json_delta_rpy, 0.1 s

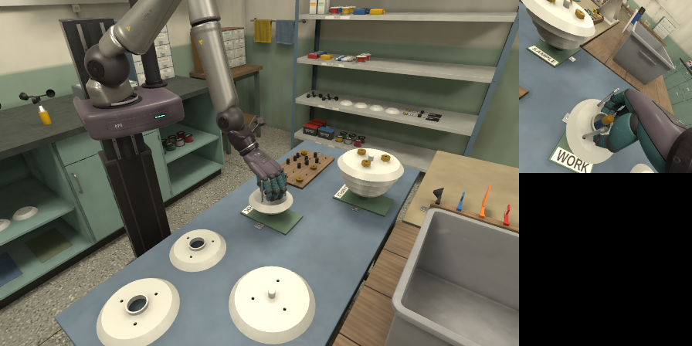R 461 275 94, -2 5 -100, 95 30 0, 41, tips 15 17 125, 21 73 126, 4 72 125, -12 66 122, -28 68 109. Base. Camera 1017 -152 577, -70 49 -51, 59 81 -3

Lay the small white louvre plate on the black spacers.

{"arm": {"grip": 0.49, "thumb": {"thumb_x": -0.1, "thumb_y": -2.2, "thumb_z": 0.1}, "index": {"index_x": 0.0, "index_y": 2.3, "index_z": 0.1}, "middle": {"middle_x": 0.0, "middle_y": 2.6, "middle_z": 0.0}, "ring": {"ring_x": 0.0, "ring_y": 2.6, "ring_z": 0.0}, "little": {"little_x": 0.0, "little_y": 2.6, "little_z": 0.0}}}
